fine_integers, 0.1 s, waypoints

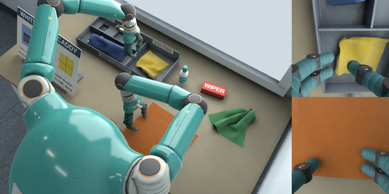R 345 12 19, -5 -36 -93, -100 0 5, 59, tips 0 -39 146, 12 37 147, -12 38 146. L 576 211 124, 4 -14 -99, 100 -1 5, 18, tips 0 18 145, 12 -17 146, -12 -17 147. Base. Camera -176 -375 1264, 44 30 -85, 60 -80 3
34476,1195,1923,20072,-19926,3193,5934,0,-3899,14571,1152,3738,14704,-1152,3752,14638,57643,21107,12434,21363,21157,-1055,1813,0,1827,14527,1152,-1670,14647,-1151,-1721,14650,0,0,0

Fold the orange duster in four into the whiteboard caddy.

34344,1721,1745,20153,-19961,2907,6084,0,-3962,14542,1151,3773,14707,-1152,3766,14679,57664,21138,12338,21360,21153,-1061,1805,0,1846,14614,1151,-1658,14651,-1151,-1686,14639,28,-56,0
